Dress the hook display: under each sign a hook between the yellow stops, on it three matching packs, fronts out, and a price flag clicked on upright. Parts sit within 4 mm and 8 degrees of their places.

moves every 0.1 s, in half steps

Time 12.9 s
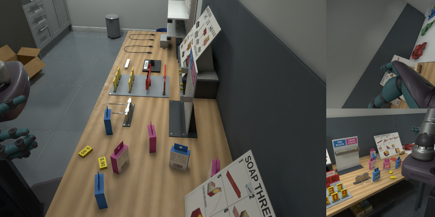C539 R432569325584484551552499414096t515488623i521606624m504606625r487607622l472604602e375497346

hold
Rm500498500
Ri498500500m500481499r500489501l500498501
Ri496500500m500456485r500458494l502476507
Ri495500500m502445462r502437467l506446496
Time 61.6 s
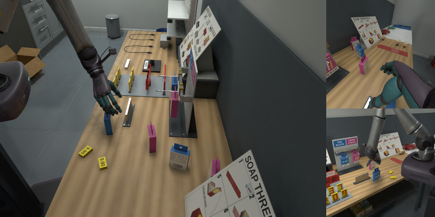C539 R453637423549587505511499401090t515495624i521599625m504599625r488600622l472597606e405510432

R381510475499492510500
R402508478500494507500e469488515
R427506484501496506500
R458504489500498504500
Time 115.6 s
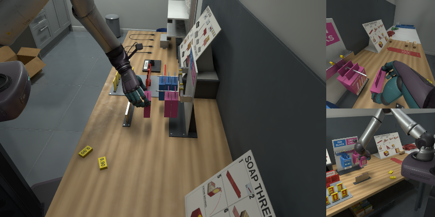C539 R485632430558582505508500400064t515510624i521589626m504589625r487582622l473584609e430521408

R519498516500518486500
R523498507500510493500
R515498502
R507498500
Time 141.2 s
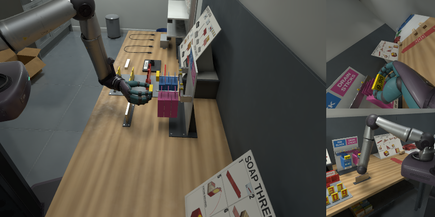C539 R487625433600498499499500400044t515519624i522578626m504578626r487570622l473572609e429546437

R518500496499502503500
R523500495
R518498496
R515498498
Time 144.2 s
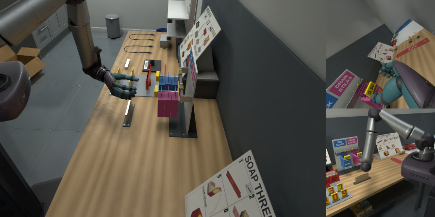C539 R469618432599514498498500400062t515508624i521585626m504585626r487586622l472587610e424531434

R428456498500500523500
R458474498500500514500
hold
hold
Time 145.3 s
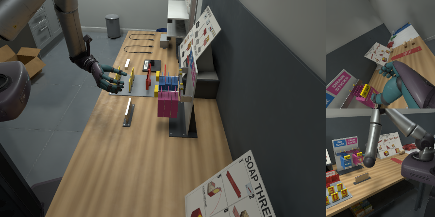C539 R460613433597525498498499400062t515508624i521585626m504585626r487586622l472587610e419522431

done
